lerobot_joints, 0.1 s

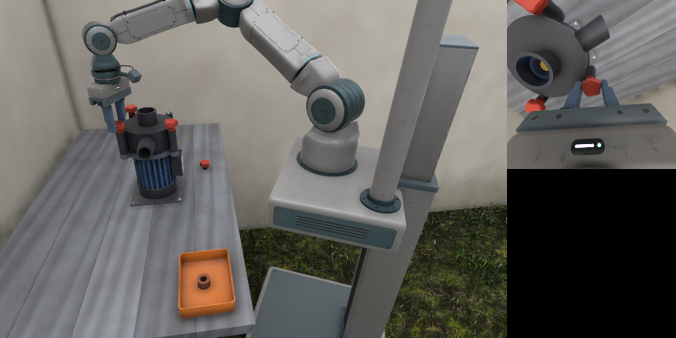R joints 25 55 66 84 -50 74 -136, 626 121 1023, 0 0 -100, -2 100 0, 36. Torso joints 559. Base. Camera 32 814 1401, 24 -82 -52, -96 -29 2
{"j1.pos": 25.0, "j2.pos": 54.5, "j3.pos": 65.7, "j4.pos": 83.8, "j5.pos": -50.3, "j6.pos": 74.2, "j7.pos": -135.9, "grip.pos": 33, "t1.pos": 559.4, "forward.pos": 0.0, "left.pos": 0.0, "turn_left.pos": 0.0}

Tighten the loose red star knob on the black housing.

{"j1.pos": 22.9, "j2.pos": 51.5, "j3.pos": 60.4, "j4.pos": 83.6, "j5.pos": -45.4, "j6.pos": 71.7, "j7.pos": -107.5, "grip.pos": 25, "t1.pos": 559.2, "forward.pos": 0.1, "left.pos": 0.0, "turn_left.pos": 0.0}
